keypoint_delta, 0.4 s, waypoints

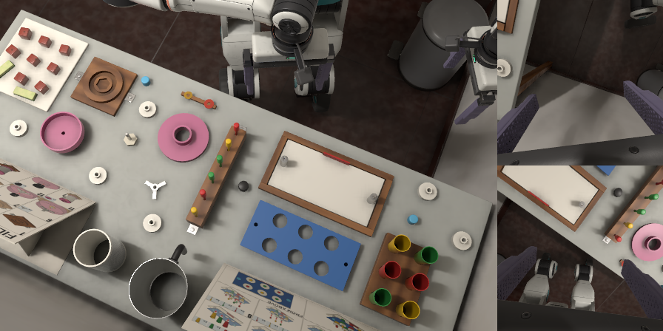R 65 905 446, 0 100 0, -100 0 -6, 128. L 459 1016 482, 0 100 0, -6 0 100, 128. Base. Camera 1185, -1 96 29, 100 1 0

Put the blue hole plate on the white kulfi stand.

R500500499500501500500501500 L500501499500499501500499501 B608500500
